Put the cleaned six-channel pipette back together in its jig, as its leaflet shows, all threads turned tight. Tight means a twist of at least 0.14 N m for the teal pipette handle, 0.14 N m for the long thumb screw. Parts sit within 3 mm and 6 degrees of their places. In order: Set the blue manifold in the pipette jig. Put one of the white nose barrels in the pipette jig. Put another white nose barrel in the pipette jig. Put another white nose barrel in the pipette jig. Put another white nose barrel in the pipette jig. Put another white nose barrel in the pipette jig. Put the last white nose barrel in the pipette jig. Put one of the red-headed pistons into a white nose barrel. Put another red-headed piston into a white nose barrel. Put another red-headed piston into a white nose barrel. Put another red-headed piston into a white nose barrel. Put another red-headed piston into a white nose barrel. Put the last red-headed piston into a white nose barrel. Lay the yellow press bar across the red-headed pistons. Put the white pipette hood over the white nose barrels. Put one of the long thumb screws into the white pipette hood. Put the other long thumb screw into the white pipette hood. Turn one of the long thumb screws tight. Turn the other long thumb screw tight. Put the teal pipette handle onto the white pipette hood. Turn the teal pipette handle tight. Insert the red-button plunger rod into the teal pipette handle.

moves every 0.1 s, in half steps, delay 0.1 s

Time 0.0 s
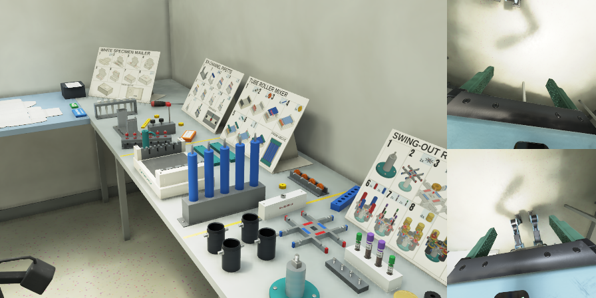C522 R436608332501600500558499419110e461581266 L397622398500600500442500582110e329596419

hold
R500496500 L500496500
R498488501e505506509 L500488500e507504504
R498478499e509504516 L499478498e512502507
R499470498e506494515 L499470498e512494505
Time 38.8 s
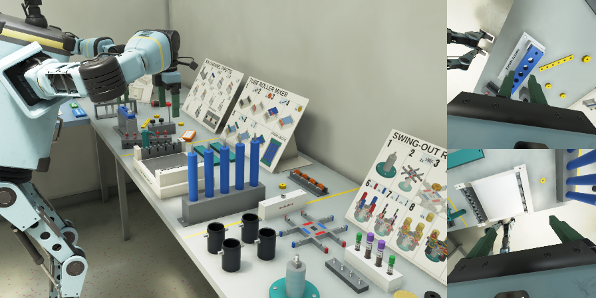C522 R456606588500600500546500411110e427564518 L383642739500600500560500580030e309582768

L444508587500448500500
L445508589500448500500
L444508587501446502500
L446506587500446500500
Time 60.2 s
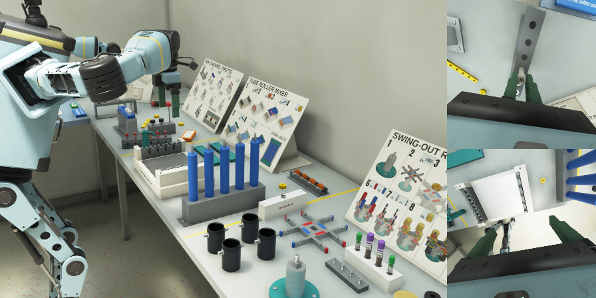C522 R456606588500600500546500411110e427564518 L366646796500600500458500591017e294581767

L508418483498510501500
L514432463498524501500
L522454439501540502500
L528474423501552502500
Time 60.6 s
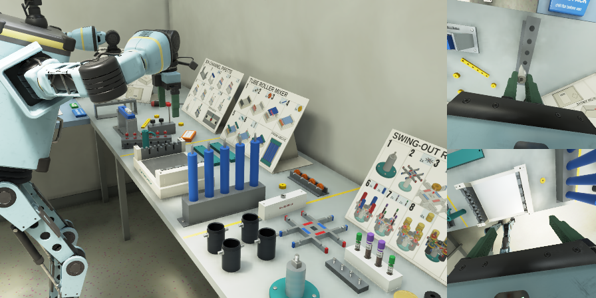C522 R456606588500600500546500411110e427564518 L368631790500600500471500596017e294578767

L532486416498558501500
L531492414498560501500
L531492414498560501500e524496503
L533492413498560501500e530494504
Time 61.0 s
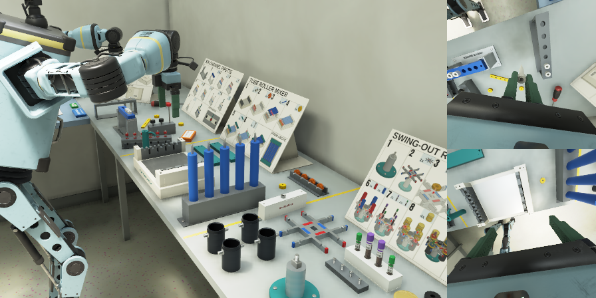C522 R456606588500600500546500411110e427564518 L374628772500600500514500599017e298578768

L533490413500560500500
L533490413500560500500
L533490413498558501500
L531492414498558501500
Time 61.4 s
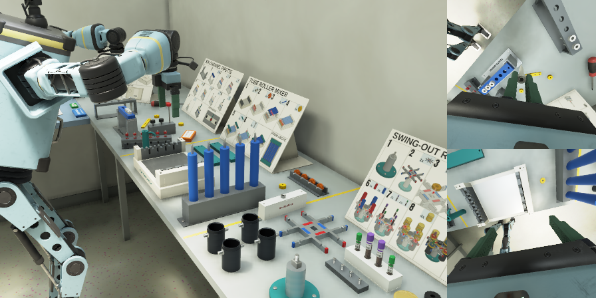C522 R456606588500600500546500411110e427564518 L381626753500600501557500582017e308578768

L530492416499558498500
L527496428499550498500
L522504441498538501500e543498496
L513518465498524501500
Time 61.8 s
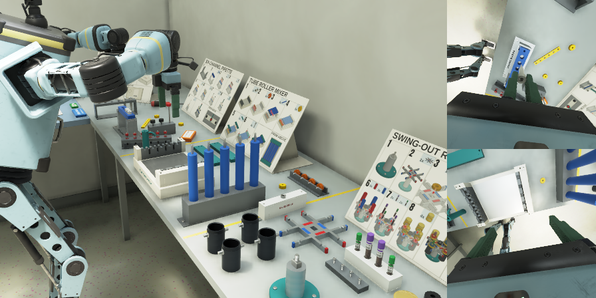C522 R456606588500600500546500411110e427564518 L387625736500600500585500553017e318579768

L506526484500512500500
L501520496
L502506499
hold
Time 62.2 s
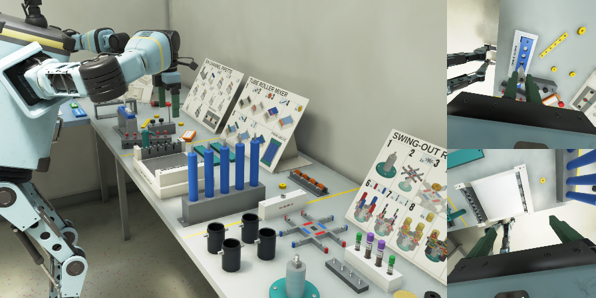C522 R456606588500600500546500411110e427564518 L388629732500600500589500546017e320580767

hold
L500520500
L501542502
L499558502
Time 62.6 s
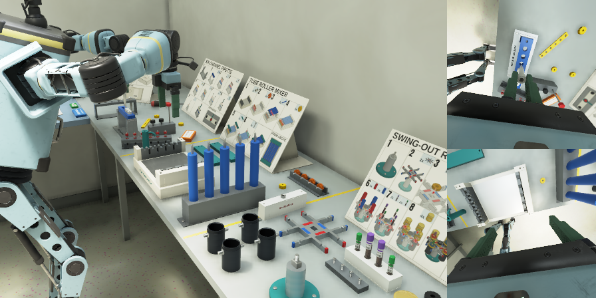C522 R456606588500600500546500411110e427564518 L389633732500600500589500546017e320582767

L501564502
L500562500
L500554500
L498542501
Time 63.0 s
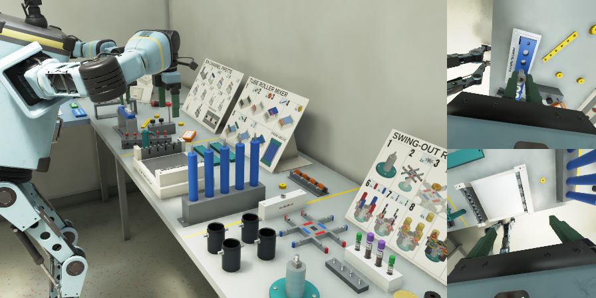C522 R456606588500600500546500411110e427564518 L389646732500600500589500546017e319587767

L500528500
L500514500
hold
hold
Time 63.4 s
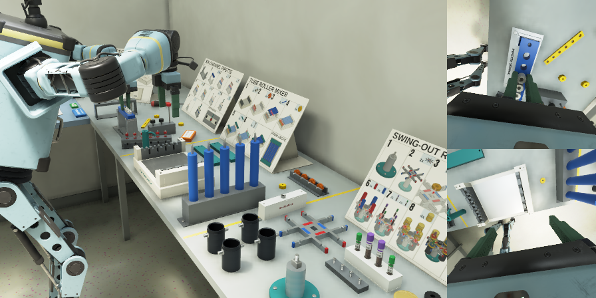C522 R456606588500600500546500411110e427564518 L389650732500600500589500546017e319589766

L500502500500500500513
hold
hold
hold
L499488502500498500500
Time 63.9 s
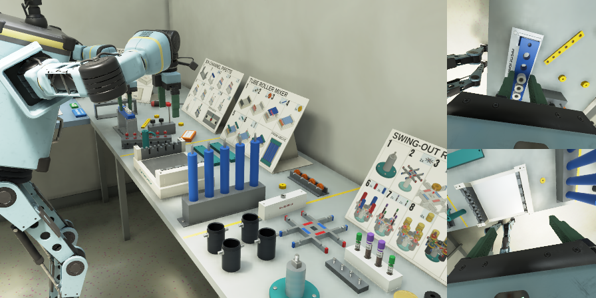C522 R456606588500600500546500411110e427564518 L389650732500600500589500546030e319589766

L498466507500496500500
L496458522500486500500
L490468543500472500500
L484484565500458500500e462484505
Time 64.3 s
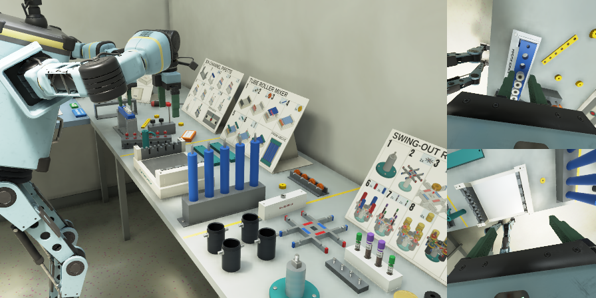C522 R456606588500600500546500411110e427564518 L388643736500600500585500553030e316586767

L480496583500446500500e456484505
L477504592500440500500
L478508594500440500500
L478506594500440500500
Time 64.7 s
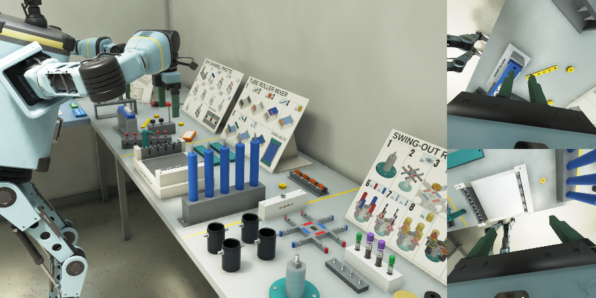C522 R456606588500600500546500411110e427564518 L384643754500600500556500583030e306584768

L478506594500440500500
L477508592502440499500
L477508592502438499500
L477506592500438500500
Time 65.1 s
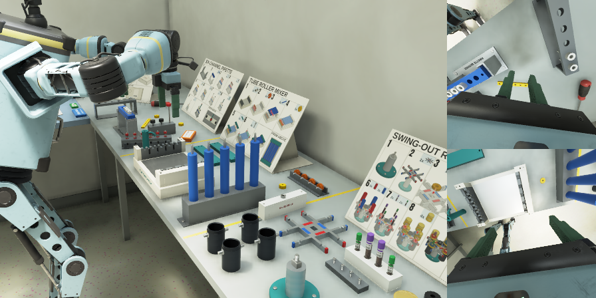C522 R456606588500600500546500411110e427564518 L379645775500600500513500599030e302583768

L478506594500440500500
L479508585502446501500e504496501
L483510572502452501500e506496500
L489518553502466499500
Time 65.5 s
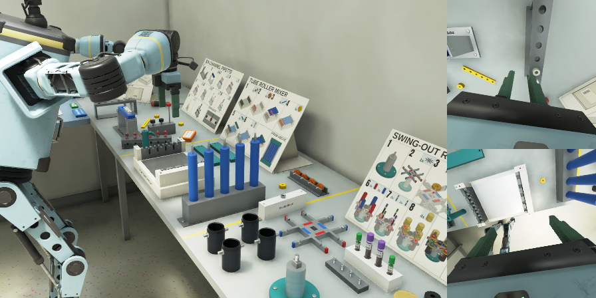C522 R456606588500600500546500411110e427564518 L374646794500600500470500595030e302583768

L494528529500482500500
L497526511500492500500
L499514502
hold
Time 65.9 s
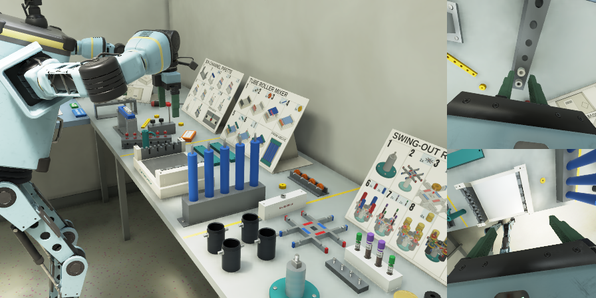C522 R456606588500600500546500411110e427564518 L373651800500600500457500590030e304585768

hold
hold
L502514499
L502528499
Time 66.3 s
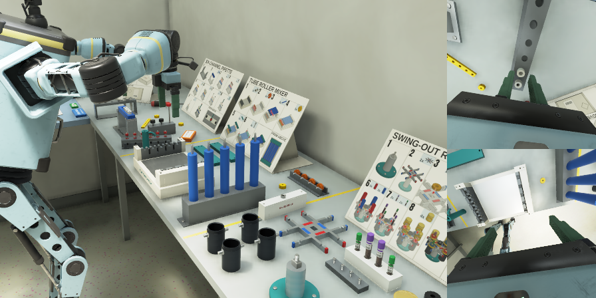C522 R456606588500600500546500411110e427564518 L373652800500600500458500591030e304585768

L502532499
L501524502
L500514500
hold
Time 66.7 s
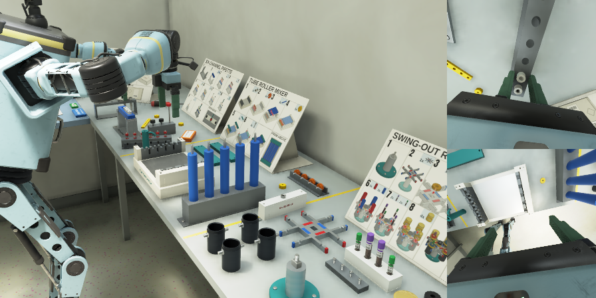C522 R456606588500600500546500411110e427564518 L373658800500600500458500591030e305587768

hold
L500500500500500500470
hold
hold
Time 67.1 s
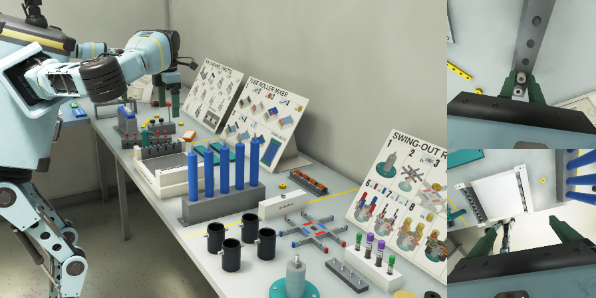C522 R456606588500600500546500411110e427564518 L373658800500600500458500591016e305587768

hold
L500498500
L500482500
L500466500
L500462500
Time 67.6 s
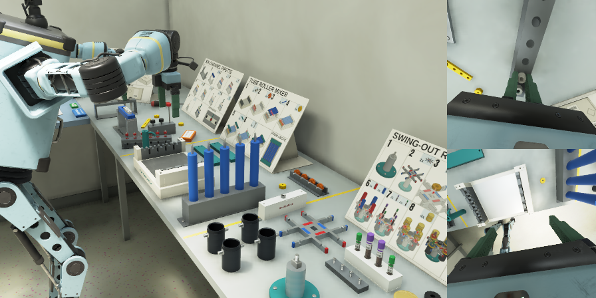C522 R456606588500600500546500411110e427564518 L373655800500600500458500591016e304586768

L498470499
L500482500
hold
hold
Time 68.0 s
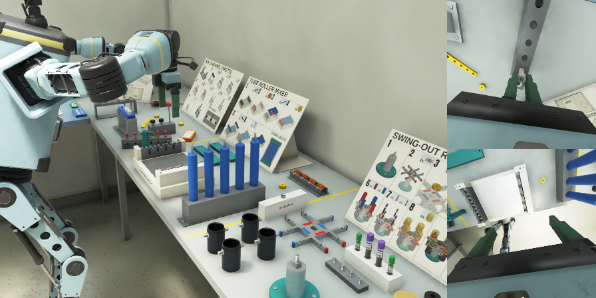C522 R456606588500600500546500411110e427564518 L373650800500600500458500591016e303585768

hold
L499478498
L499454498500502500500
L500430494500504500500
